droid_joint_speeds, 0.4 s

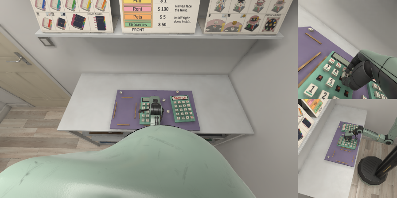R joints -14 -7 111 1 -62 -1, 529 132 919, 8 2 -100, 96 25 9, 7, tips 19 38 148, 21 73 150, 8 54 75, -13 52 68. Torso joints 788. Base. Camera 95 21 1754, 50 16 -85, 31 -95 0

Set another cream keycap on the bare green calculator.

[0.00, -0.01, -0.10, 0.00, 0.10, -0.01, 1.00, 0.001, -0.016, 0.005, -0.001, 0.017, 0.005, 0.000, 0.000, 0.000, 0.000, 0.000, 0.000, 0.000, 0.000, 0.000, 0.000]
